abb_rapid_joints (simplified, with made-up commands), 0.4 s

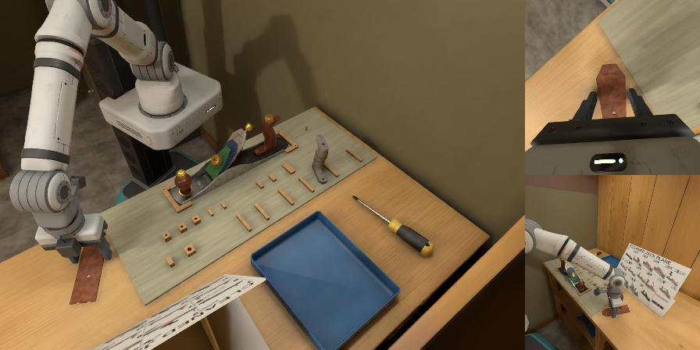R joints 57 38 85 0 57 -10, 388 -512 832, 0 0 -100, 74 68 0, 59. Torso joints 367. Camera 893 -594 1510, -38 54 -75, 81 58 1
MoveAbsJ [57.3,38.4,84.8,0.1,56.9,-9.8], v10, fine, tool0;
g_MoveTo 58.6;
Set_torso [366.6];

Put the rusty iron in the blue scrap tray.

g_MoveTo 46.2;
